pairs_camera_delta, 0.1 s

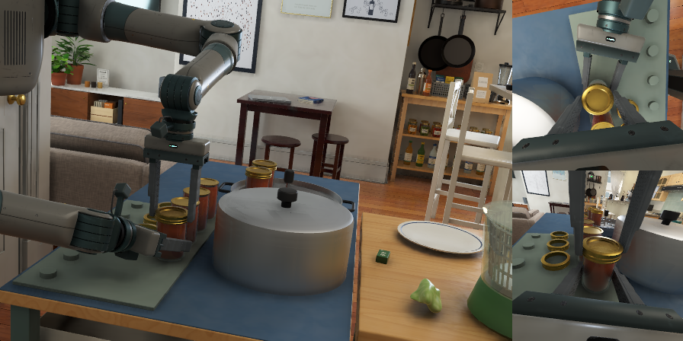R -183 154 1290, 44 18 88, 85 22 -47, 65. L -180 91 1266, -10 96 25, -98 -15 17, 73. Base. Camera 535, 10 -96 -25

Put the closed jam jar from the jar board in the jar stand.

R: position x=+0 y=+0 z=+0 rotation rx=+0.1 ry=+0.0 rz=-0.1 grip=-8 | L: position x=+0 y=+1 z=+0 rotation rx=-2.9 ry=+26.9 rz=+7.1 grip=-6 | base forward=+0 left=+0 turn_left=+0.0
